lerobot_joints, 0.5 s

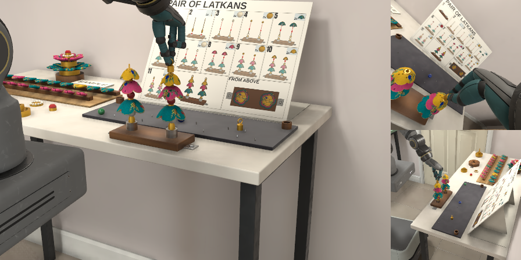R joints 4 -2 -15 127 2 17 -4, 454 -118 177, 3 -1 -100, 95 -30 4, 0, tips 13 32 105, 14 43 105, 6 37 57. Torso joints 464. Camera -422 -512 344, 89 35 -31, 36 -93 0
{"j1.pos": 4.3, "j2.pos": -2.4, "j3.pos": -14.5, "j4.pos": 126.7, "j5.pos": 2.1, "j6.pos": 16.6, "j7.pos": -3.6, "grip.pos": 0, "thumb_x.pos": 12.5, "thumb_y.pos": 32.5, "thumb_z.pos": 104.7, "index_x.pos": 14.0, "index_y.pos": 42.5, "index_z.pos": 105.3, "middle_x.pos": 5.5, "middle_y.pos": 36.9, "middle_z.pos": 56.6, "t1.pos": 464.1}

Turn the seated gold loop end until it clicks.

{"j1.pos": 4.2, "j2.pos": -2.1, "j3.pos": -14.6, "j4.pos": 127.1, "j5.pos": 2.6, "j6.pos": 15.9, "j7.pos": -4.1, "grip.pos": 0, "thumb_x.pos": 13.8, "thumb_y.pos": 41.7, "thumb_z.pos": 102.0, "index_x.pos": 15.4, "index_y.pos": 33.9, "index_z.pos": 102.3, "middle_x.pos": 5.5, "middle_y.pos": 36.9, "middle_z.pos": 53.5, "t1.pos": 464.1}
